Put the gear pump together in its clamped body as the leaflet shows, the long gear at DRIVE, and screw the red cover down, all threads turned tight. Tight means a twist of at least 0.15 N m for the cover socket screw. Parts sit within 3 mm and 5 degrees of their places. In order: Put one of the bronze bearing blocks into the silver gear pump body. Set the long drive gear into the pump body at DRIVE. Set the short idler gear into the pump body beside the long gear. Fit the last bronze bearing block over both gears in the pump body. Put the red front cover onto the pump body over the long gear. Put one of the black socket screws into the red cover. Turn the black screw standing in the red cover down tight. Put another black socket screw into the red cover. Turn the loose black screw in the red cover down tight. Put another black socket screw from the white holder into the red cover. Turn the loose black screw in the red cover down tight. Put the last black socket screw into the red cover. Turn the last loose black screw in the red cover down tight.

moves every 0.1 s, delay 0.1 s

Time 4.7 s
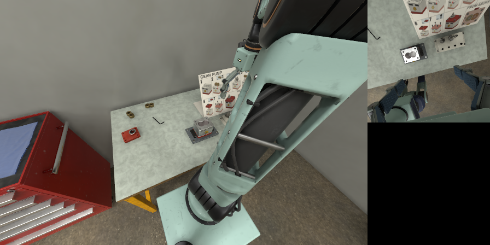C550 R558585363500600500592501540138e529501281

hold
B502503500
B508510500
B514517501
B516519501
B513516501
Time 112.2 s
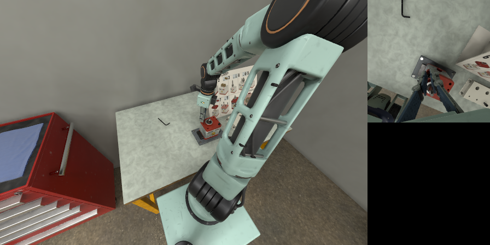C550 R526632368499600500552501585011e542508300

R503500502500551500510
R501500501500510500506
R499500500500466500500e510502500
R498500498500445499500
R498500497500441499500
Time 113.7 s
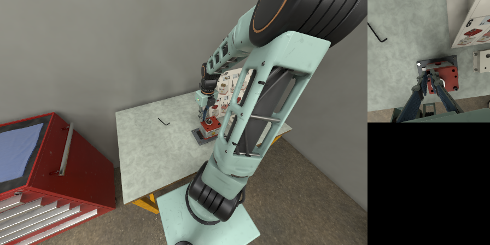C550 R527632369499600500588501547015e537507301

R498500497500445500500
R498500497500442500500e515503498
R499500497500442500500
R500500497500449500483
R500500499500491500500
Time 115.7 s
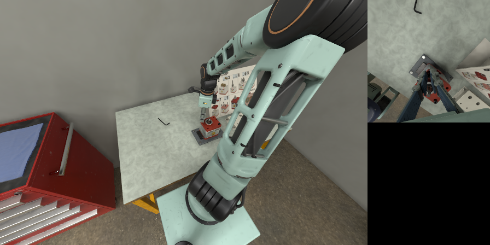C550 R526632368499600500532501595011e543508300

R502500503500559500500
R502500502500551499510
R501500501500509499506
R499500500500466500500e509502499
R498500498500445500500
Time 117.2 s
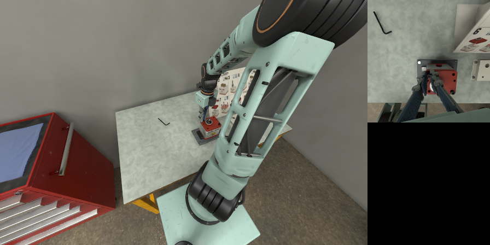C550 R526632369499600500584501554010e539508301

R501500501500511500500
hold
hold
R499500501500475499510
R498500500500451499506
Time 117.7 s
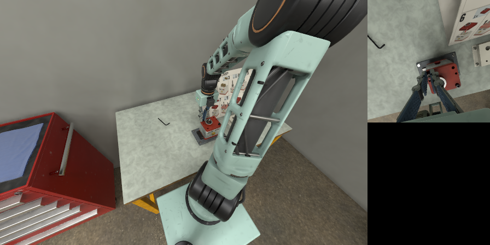C550 R527632369499600499591501541010e537507301

R498500499500442500500e514503498
R498500497500441501500
R499500496500440500500
R499500497500449500483
R500500499500490500500
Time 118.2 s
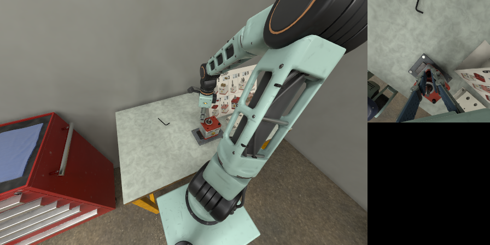C550 R526632368500600500508500600015e543508300

R501500502500533501500
R501500503500554500500e489497502
R502500503500559500500
R502500503500559500500
R502500502500550500510
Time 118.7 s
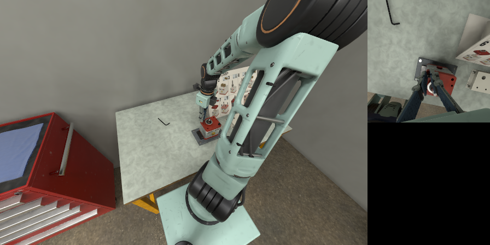C550 R526632369499600500570501571010e540508301

R501500501500509500506
R499500499500465499500
R499500498500445499500e514503499
R498500497500442500500
R499501497500441500500
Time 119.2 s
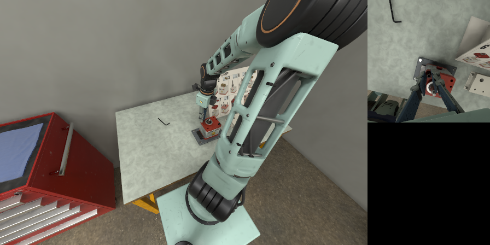C550 R526632369500600500548500588017e540508301

R499500497500449500483
R500500499500491500500
R500500502500534500500
R501500503500555500500
R502500503500559500500
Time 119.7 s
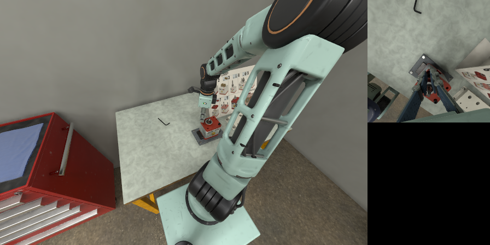C550 R526632368500600500532501595011e543508300

R502500503500559500500e490498502
R502500503500551500510
R501500501500510500506
R499500500500466500500
R498500497500445500500
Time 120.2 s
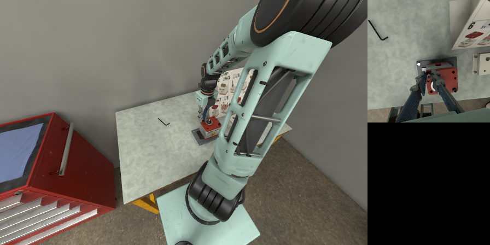C550 R527632369499600500581501559017e538507301

R498500497500441500500
R499500497500442500500e517504498
R500501497500450500483
R500501499500490500500
R500500502500534500500
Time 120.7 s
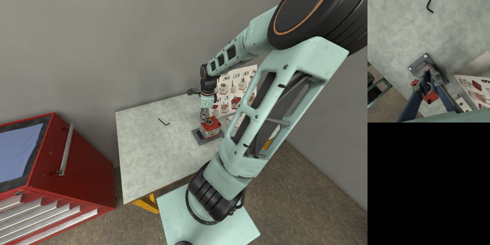C550 R526632368499600500498500600011e545509300

R500500503500554500500
R501500504500559500500
R502500503500559500500
R502500503500551500510e492499501
R500500502500511500506
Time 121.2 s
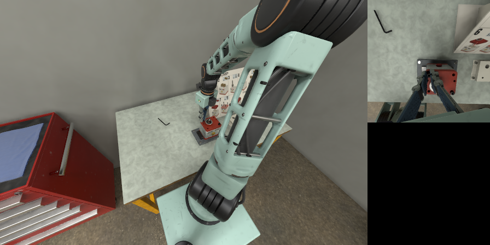C550 R527632369499600499583501556010e538507301

R499500500500466500500
R498500497501445500500
R498500497501442500500e514502497
R499500497500441500500
R500500497500449500483
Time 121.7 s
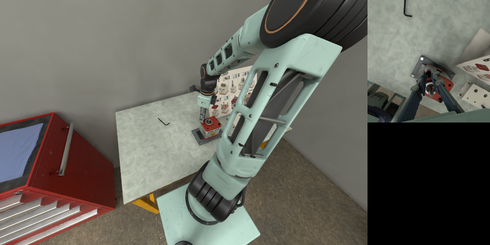C550 R526632368499600500528500596017e542508301

R500500499500490500500
R500500502500534500500
R501500503500554500500
R501500503500559500500
R502500503500558500500e490499502
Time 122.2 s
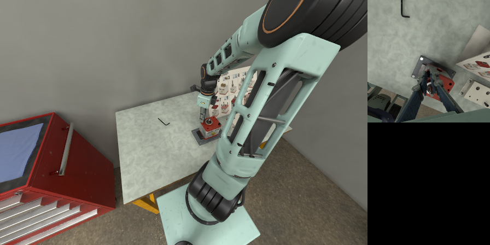C550 R526632368499600500552501585011e541508301

R502500503500551500510
R501500501500510500506
R498500499500466500500
R498500497500445500500
R499500497500441499500
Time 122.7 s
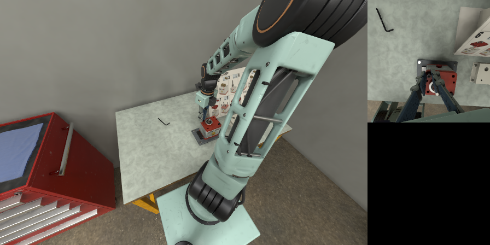C550 R526632369499600500566501575017e538508301

R499501497500441500500e517504499
R499501497500449500483
R500500500500490500500
R500500502500534500500
R501500503500555500500
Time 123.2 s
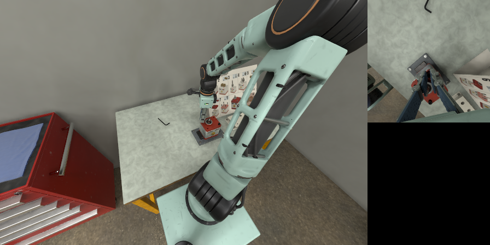C550 R526632368499600500512500599011e544509300

R501500503500558500500
R502500503500559500500e489498502
R502500503500551500510
R501500501500511500506
R499500500500465500500
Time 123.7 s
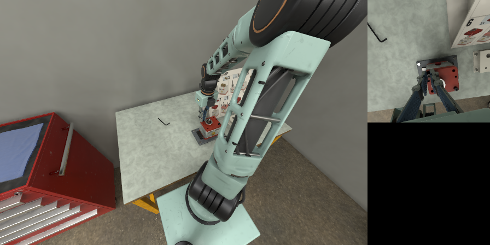C550 R527632369499600500588501547012e537507301

R498500498500445500500
R498500497500441500500e515503498
R499500496500442500500
R500500497500450500483
R499500500500491500500
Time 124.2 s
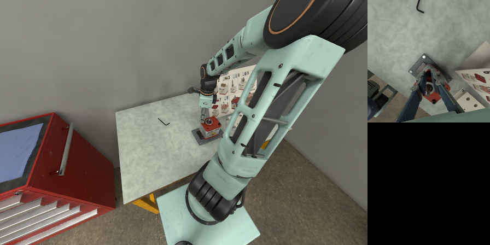C550 R526632368499600499507501600015e543509300

R500500502500534500500
R500500503500555500500
R501500503500559500500e489498502
R502500503500559500500
R502500503500555500500
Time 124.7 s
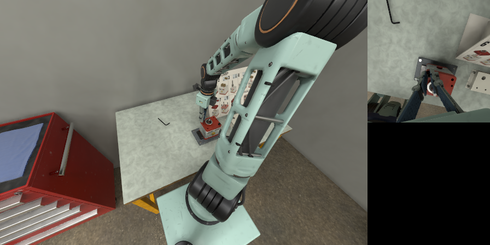C550 R526632369499600499570501571010e539508301

R501500502500533500500
R501500502500512500500
hold
hold
R499500501501475499510
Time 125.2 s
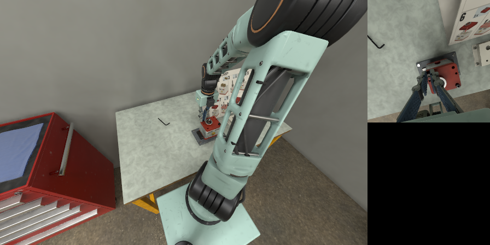C550 R527632369499600499593501537010e537507301

R497500501501450499506
R498500499500440500500e514503499
R499500497500441500500
R500500496500441500500
R499500497500450500483e515504499
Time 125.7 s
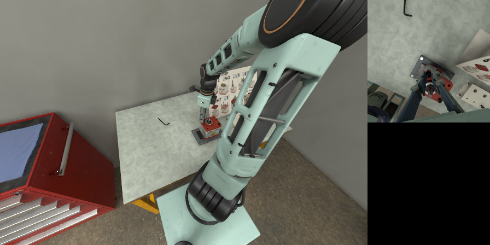C550 R526632368500600500527500596017e541508301

R500500499500491500500
R501500502500534500500
R501500503500555500500
R502500503500559500500
R502500503500559500500
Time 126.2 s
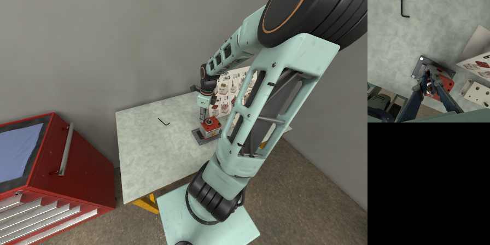C550 R526632368499600500553500585011e541508301

R503500502500550500510
R501500501500510500506
R499500500500466500500e510502500
R498500498500444500500
R498500497500441500500
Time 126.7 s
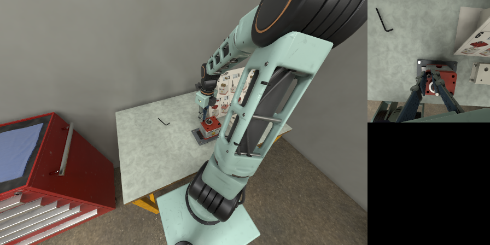C550 R526632369499600500566501575017e538508301

R498501496500442500500
R499501497500449500483e516504498
R501500500500491500500
R501500502500534500500
R501500503500555500500
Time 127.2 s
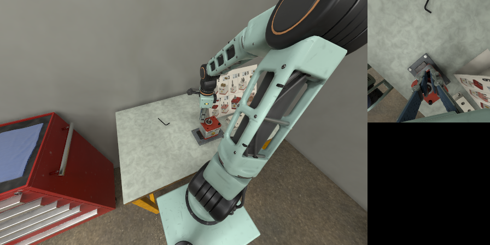C550 R526632368499600500510501599011e544509300

R502500503500560500500
R503500503500559500500
R503500502500550500510
R501500501500509499506
R498500499500466499500e509502500
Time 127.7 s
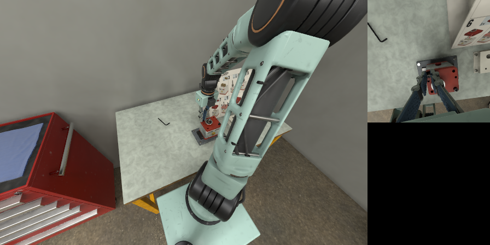C550 R527632369499600500588501547017e537507301

R498500498500445500500
R499500497500440500500
R499500497500440500500
R499500497500450500483
R500500499500490500500
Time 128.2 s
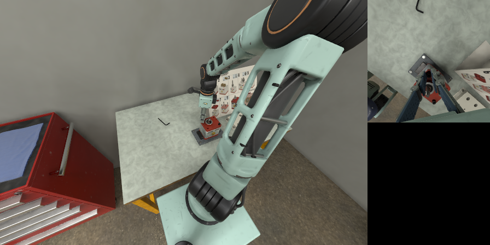C550 R526632368500600500507500600015e543508300

R500500502500534500500
R500500503500555500500e489498503
R501500503500558500500
R502500503500558500500
R502500503500551500510
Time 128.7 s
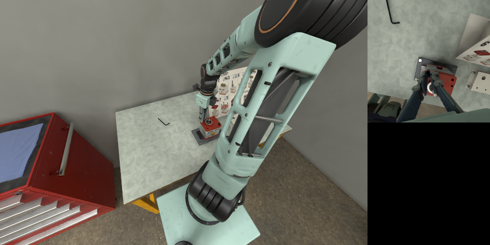C550 R526633369499600500570501572010e539508301

R501500501500510500506
R499500499500466500500
R498500497500445500500e513503498
R498500497500440500500
R499500497500440500500
